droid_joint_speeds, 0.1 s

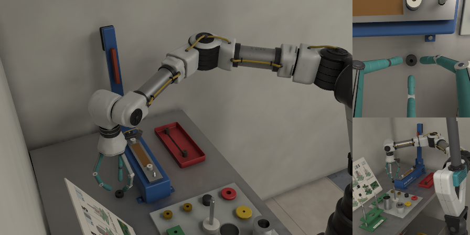R joints 102 42 -102 75 96 -83 -26, 714 -321 51, -1 0 -100, 53 85 0, 40, tips 0 -27 199, 23 13 199, -23 13 200. Torso joints 269. Base. Camera 916 564 918, -34 -75 -57, -91 42 -1

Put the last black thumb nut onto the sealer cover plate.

[0.00, 0.00, 0.00, -0.01, 0.00, 0.00, -0.01, 0.77, 0.000, 0.000, 0.000, 0.000, 0.000, 0.000, 0.000, 0.000, 0.000, 0.000, 0.000, 0.000, 0.00]
